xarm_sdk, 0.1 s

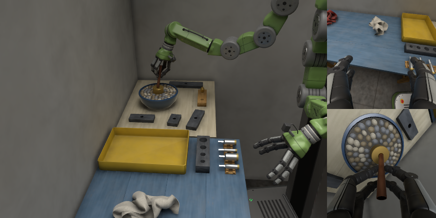R 646 -402 163, 37 4 -93, 80 50 34, 10, tips 18 -13 146, 18 13 146, -18 7 144, -18 -6 144. L 330 396 170, 76 -4 -65, -4 -100 1, 126, tips 18 74 147, 18 -74 147, -18 -74 147, -18 74 147. Base. Camera 696 1179 856, -4 -86 -50, -100 7 -4
right.set_servo_cartesian([646.4, -402.4, 163.3, 159.8, 8.9, 118.5])
right.set_gripper_position(67)
right.move_thumb(18.4, -12.9, 145.9)
right.move_index(18.4, 13.0, 146.0)
right.move_middle(-18.4, 6.5, 143.7)
right.move_ring(-18.4, -5.8, 143.7)
left.set_servo_cartesian([330.3, 396.3, 170.4, 179.2, -49.7, -1.6])
left.set_gripper_position(850)
left.move_thumb(18.4, 74.0, 146.6)
left.move_index(18.4, -74.1, 146.5)
left.move_middle(-18.4, -74.1, 146.5)
left.move_ring(-18.4, 74.1, 146.5)
base.move(0.0, 0.0, 0.0)

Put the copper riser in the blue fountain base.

right.set_servo_cartesian([647.1, -401.4, 161.1, 161.5, 9.9, 118.8])
right.set_gripper_position(0)
right.move_thumb(18.4, -5.4, 143.3)
right.move_index(18.4, 1.5, 141.2)
right.move_middle(-18.4, 1.5, 141.4)
right.move_ring(-18.4, -0.3, 141.5)
left.set_servo_cartesian([330.1, 396.3, 170.4, 179.1, -49.8, -1.5])
base.move(0.1, 0.1, 0.0)
